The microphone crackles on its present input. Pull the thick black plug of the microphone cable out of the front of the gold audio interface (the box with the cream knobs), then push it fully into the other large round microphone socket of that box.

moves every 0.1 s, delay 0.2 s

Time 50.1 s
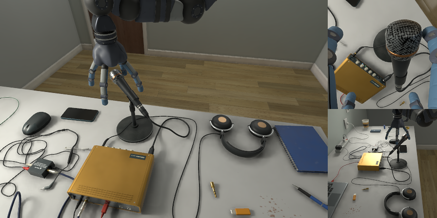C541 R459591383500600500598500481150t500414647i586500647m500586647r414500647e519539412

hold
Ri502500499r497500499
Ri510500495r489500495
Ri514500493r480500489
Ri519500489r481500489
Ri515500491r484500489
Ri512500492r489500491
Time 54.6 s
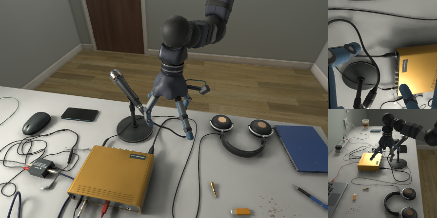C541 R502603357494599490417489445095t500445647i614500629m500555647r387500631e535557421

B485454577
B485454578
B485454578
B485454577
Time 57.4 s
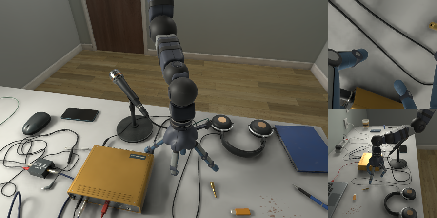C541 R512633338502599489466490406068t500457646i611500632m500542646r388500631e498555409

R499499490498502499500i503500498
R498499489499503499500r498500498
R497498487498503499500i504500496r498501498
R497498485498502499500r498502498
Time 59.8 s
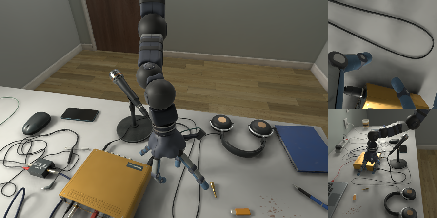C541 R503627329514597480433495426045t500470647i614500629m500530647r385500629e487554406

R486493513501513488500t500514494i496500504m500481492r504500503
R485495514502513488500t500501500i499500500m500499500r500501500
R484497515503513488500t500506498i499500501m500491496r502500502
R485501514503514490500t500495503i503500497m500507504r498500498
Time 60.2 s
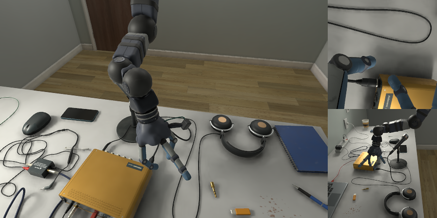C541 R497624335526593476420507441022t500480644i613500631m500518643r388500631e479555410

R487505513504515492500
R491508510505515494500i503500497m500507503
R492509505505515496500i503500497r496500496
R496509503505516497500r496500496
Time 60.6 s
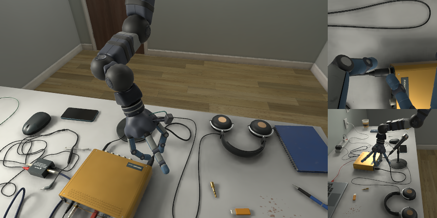C541 R491624341534590474411522461031t500476646i612500631m500523646r389500632e476556414

R497510501505517498500
R499510499504517499500
R499509498504517499500
R500509497504517498500
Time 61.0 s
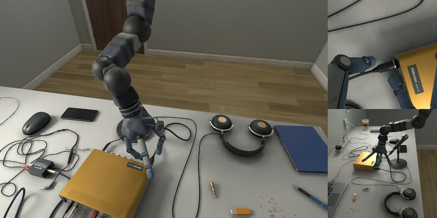C541 R489629342531591473405528486033t500475647i612500631m500525647r389500633e478558417

R499509496503517498500r496500496
R500509497503516499500
R499508498503515500500
R499507498502513500500r496500496
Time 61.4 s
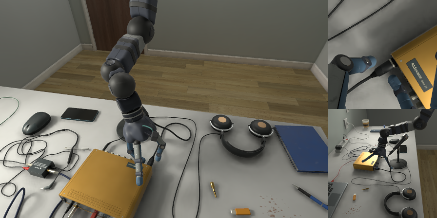C541 R488633341526592470406531513033t500475647i612500631m500525647r390500633e480559419

R499506498501511500500
hold
R500500499500502500500r496500496
R500500500
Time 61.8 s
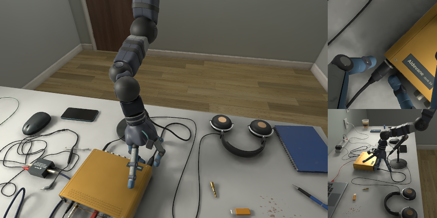C541 R488636340521593469410531531033t500475647i612500631m500525647r390500633e482559420

hold
Rt500502500i502500498m500498500
R499500499500499500500t500505500m500495500
R499500498t500505500
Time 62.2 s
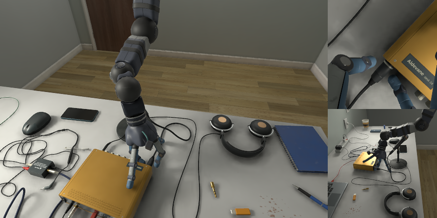C541 R488636340521593469410531532033t500476647i612500631m500525647r390500633e482559420

Rt500505500i503500497m500495500
R500500499t500505500m500495500
Rt500505500m500495500
Rt500505500m500495500
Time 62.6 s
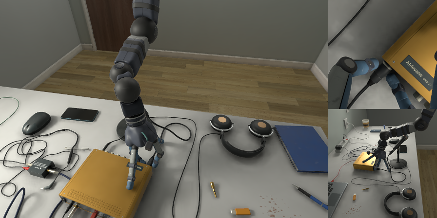C541 R487636339521593469410531531020t500482647i611500632m500519647r390500633e482559419

Rt500501500m500494500
Rt500506497i503500497m500492496
Rt500517490i501500499m500477486r498500498
Rt500527482i498500502m500465473r501500501
Rt500529480i495500504m500463470r504500503
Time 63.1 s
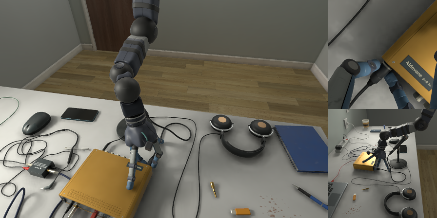C541 R487636339521593469410531531014t500485647i611500633m500515647r390500633e482559419

Ri494500504m500462469r505500504
Ri494500505m500462470r505500504
Ri493500505r505500503
Ri505500496r494500495
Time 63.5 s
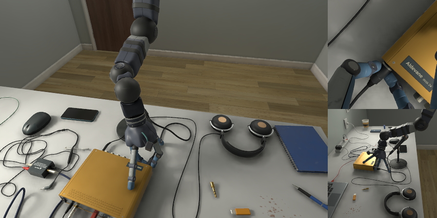C541 R488636339521593469410531531011t500486646i608500635m500514646r395500637e482559419

Ri509500492r494500495
Ri511500490r493500494
Ri506500494r493500493
Ri501500499r493500494
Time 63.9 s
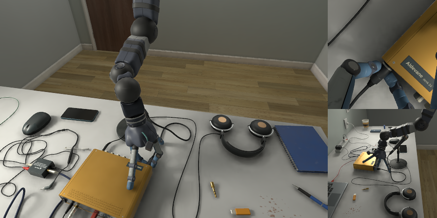C541 R488636339521593469410531531011t500487646i614500630m500514646r391500634e482559419

Ri498500502
hold
hold
hold
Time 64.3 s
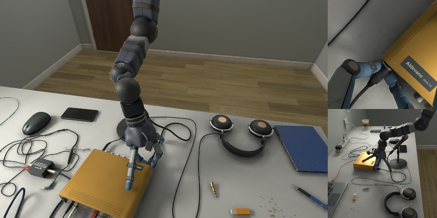C541 R488636339521593469410531531011t500487646i615500629m500514646r384500628e482559419

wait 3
R499498499
hold
hold
R499499499504498498500
R499500500508496497500
R499501502509497497500
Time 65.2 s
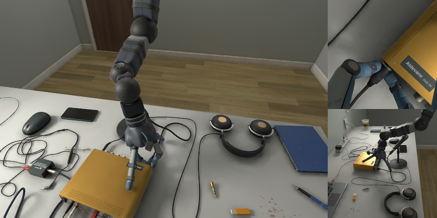C541 R488636339522593472410531530011t500487646i614500629m500514646r384500628e481558417

R500502505507498498500
R500504507507498498500i495501504
R502505508508498497500i493502506
R502506509508498497500i489504510
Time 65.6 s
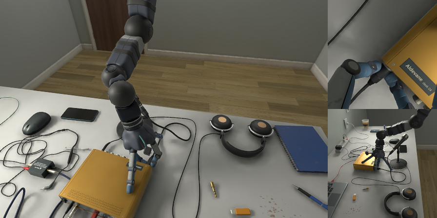C541 R487636340526595480410531530011t500487646i618499626m501514646r384500628e478555411

R503507510509497497500i488506511m498462470
R503508510510497497500i488507511
R504509511511498496500i486509512
R504510512512498496500
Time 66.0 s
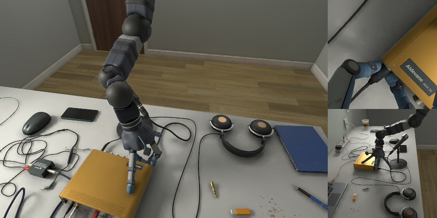C541 R487636340527595482409531528011t500487646i620499624m501514646r384500628e477554410

R503509509512498496500
hold
R501501504500500500500i488501514
R501500502503499500500i488508514
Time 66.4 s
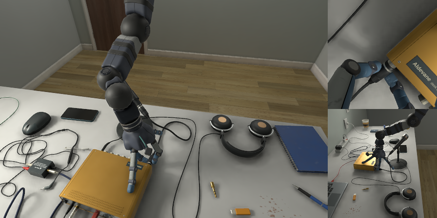C541 R489638344530594485410533528011t500487646i627496615m501514646r384500628e478556413

Ri488508515
Ri488508515
Ri488508514
R494496485i488508514
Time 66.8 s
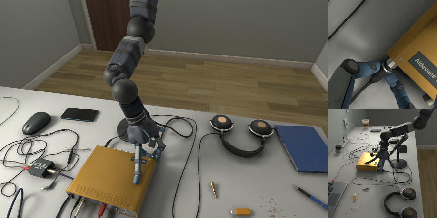C541 R490639348529594482410533528011t500486646i626492616m502513645r384500628e479558418

R494496486
R495496488
Ri486508513
Ri486509512
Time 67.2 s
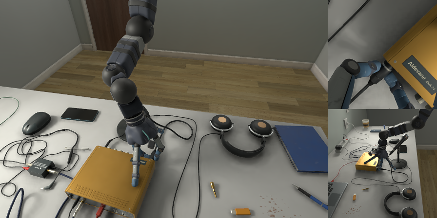C541 R489636344528594482409532527011t500486646i620498624m501514646r384500628e478556413

Ri486510512
Ri496503504r499500499
R501504503501501502500t500518490m500475484
R502502503496502506500
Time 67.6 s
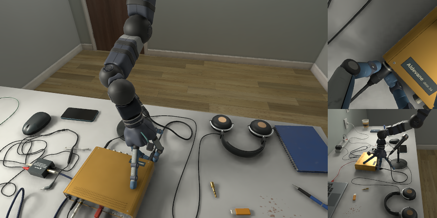C541 R489636344528594483409532526011t500486646i620500624m500514646r384500628e478555412

R502501504495501505500
R501500503497500502500i496499504
R501499504499499500500
R501499505501497500500
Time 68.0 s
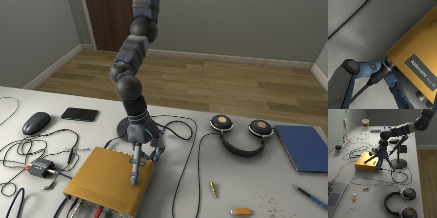C541 R489636345521595476407527525012t500486647i616502628m500514646r383500627e482559421

R501499506502496500500
R500498506502495499500
hold
hold
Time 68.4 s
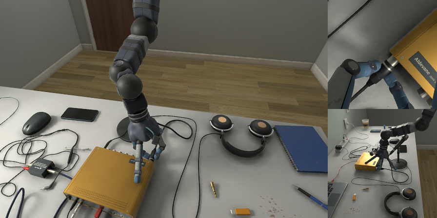C541 R490636347523595479406527521012t500486647i614501630m500514646r383500627e481559420

hold
hold
R497500502500496500500
R494499502500492500500
R490499503500491499500
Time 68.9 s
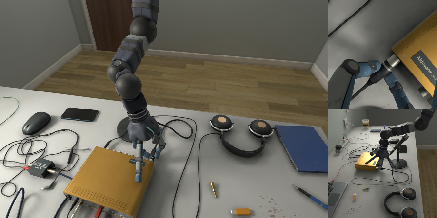C541 R490635347523595480406527520012t500486647i614501630m500514646r383500627e481559419

R487500504500492499500
R486499503
R487500504500502500500
R491501504499507500500
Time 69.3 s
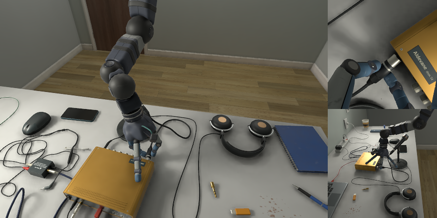C541 R485635348525595483404527509012t500486647i614501630m500514646r383500627e477557417

R496502503498509500500
R499502501497510501500
R501502500496509502500
R502501500497505501500
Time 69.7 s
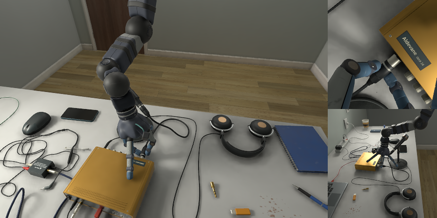C541 R481636350523595478406527518012t500486647i614501630m500514646r383500627e479559422

hold
hold
hold
hold
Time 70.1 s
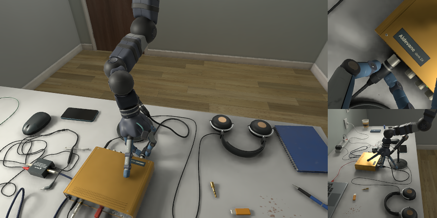C541 R482636350521594474407527524012t500486647i614501630m500514646r383500627e481560425

hold
R500501500
hold
hold
R500500500
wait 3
R500499499500501500500
hold
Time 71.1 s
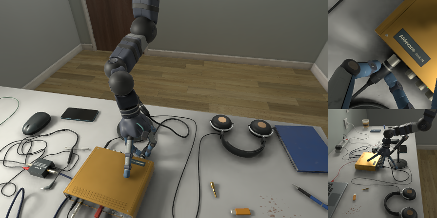C541 R482636350521594474407527523012t500486647i614501630m500514646r383500627e481560425

R499500498
hold
R500501499
R500502500
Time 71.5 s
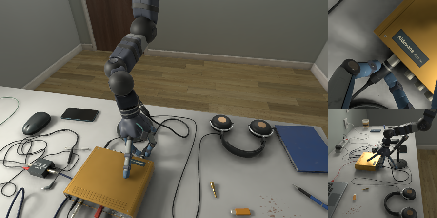C541 R482636349520594474407527524012t500486647i614501630m500514646r383500627e481560425

R500502500
R501502500
R501502500
R500501500
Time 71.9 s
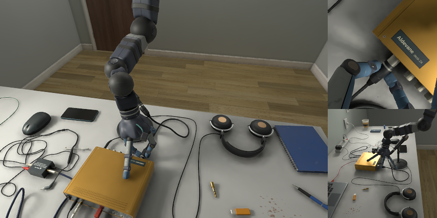C541 R482637349520594474407527524012t500486647i614501630m500514646r383500627e481560425

R498501500
R499500500
R500499499
R500499498
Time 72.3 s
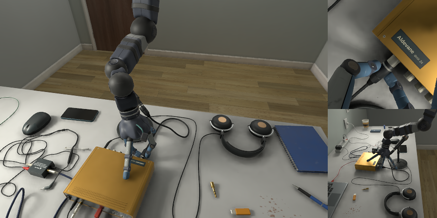C541 R482637349520594474407527524012t500486647i614500630m500514646r383500627e481560425

R500499498
R500499499
hold
hold
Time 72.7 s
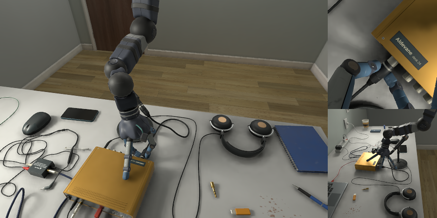C541 R482637348520594474407527524012t500486647i614500630m500514646r383500627e481560424

R499500498
R499500497
hold
R500500499
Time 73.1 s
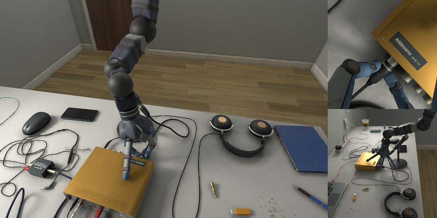C541 R481637348520594474407527524012t500486647i614500630m500514646r383500627e480560423

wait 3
Rt500510495i499500501m500487493r503500503
R500500498499500501500t500520488i496500503m500473482r505500505
R497499490t500528480i493500506m500462470r506500505
R495499484499500500500i494500505r506500505
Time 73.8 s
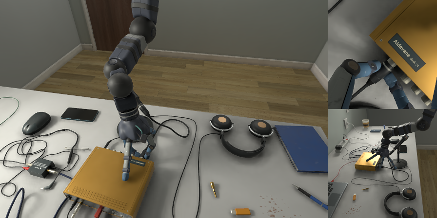C541 R481637347520594474407527524013t500486647i614500630m500514646r385500628e481560423

R496499490i494500505r506500505
R500500502i493499505r506500505
R502501506i492499506r506500505
hold
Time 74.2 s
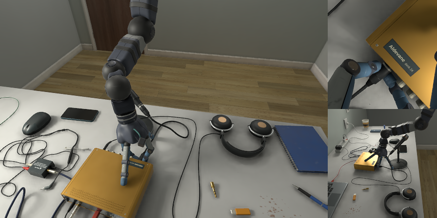C541 R480636343520594472407527524011t500486646i609500634m499514646r388500631e480559421

hold
Ri505500495r496500496
Ri510500491
Ri511500490
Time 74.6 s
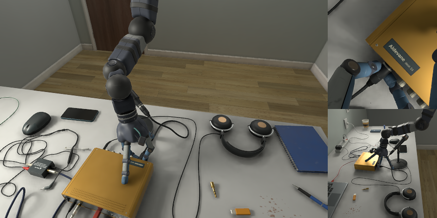C541 R480636344520594472407527524011t500486646i608499635m499514646r388500631e480559421

Ri511500490
Ri502500498
Ri498500502
Ri497500503
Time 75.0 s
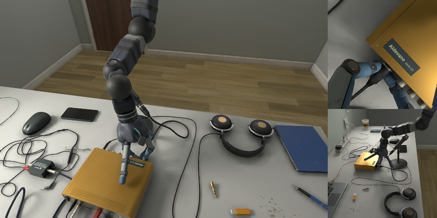C541 R480636344520594472407527524011t500486646i618499626m499514646r385500628e480559421

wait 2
R500500501
R500500501501499500500
hold
R500500503501500499500
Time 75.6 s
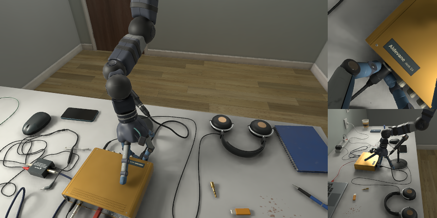C541 R480636344520594473406526524011t500486646i615499629m499514646r384500628e480559421

hold
hold
hold
R500500500t500515492m500479488
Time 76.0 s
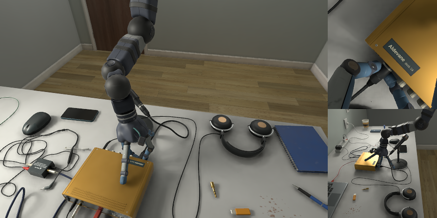C541 R480636345520594474407527524015t500485647i615499629m499516647r384500628e479559421

Rt500501500m500499500
R500500499t500499500m500501500
hold
R500498500t500500499m500500499
R499495502t500499499m500500499
R498490503499500501500t500496499m500504499
R498485503t500492500m501508500r500500501
R498483499499500501500m501507501
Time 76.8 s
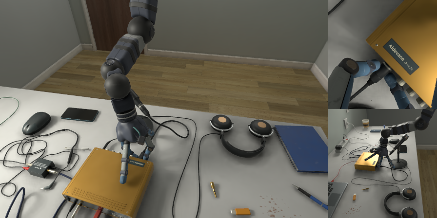C541 R480635345520594474407527524017t500484646i615499629m499517646r384500628e479559422

R496482494498500502500i500501500r501500501
R496481486498500503500
R495481479499500503500
R495482472
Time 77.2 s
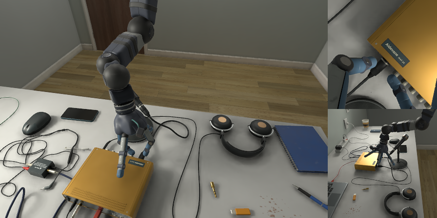C541 R478627344517594471406525523031t500476646i615500629m500523646r385500629e478559420

R496483470
R496485472
R497488478
R499494488
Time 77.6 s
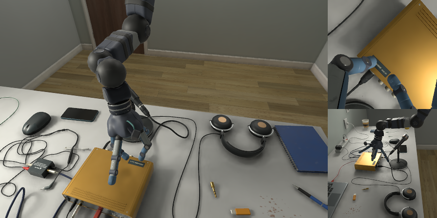C541 R476619331515594470405523523032t500476646i615500629m500524646r385500629e475553409

R500498496
hold
hold
hold
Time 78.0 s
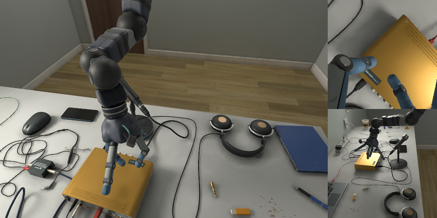C541 R476617327516594471405523523032t500476646i615500629m500524646r385500629e474551406

hold
hold
hold
hold
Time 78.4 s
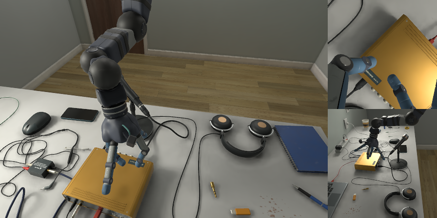C541 R476617327516594471405523523032t500476646i615500629m500524646r385500629e474551406

hold
hold
hold
hold
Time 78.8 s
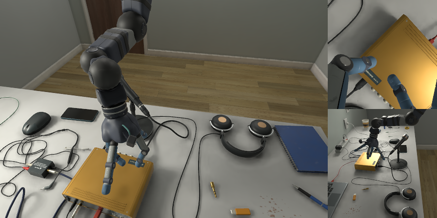C541 R476617327516594471405523523032t500476646i615500629m500524646r385500629e474551406

done
